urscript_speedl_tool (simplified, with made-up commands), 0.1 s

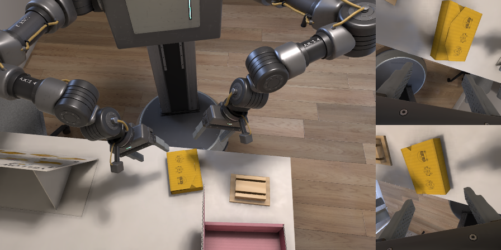R -145 782 380, 45 89 6, -88 45 -11, 80. L 23 783 430, -45 89 -7, -88 -46 -13, 80. Base. Camera 905, -5 86 51, 100 5 0

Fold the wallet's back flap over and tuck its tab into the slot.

halt
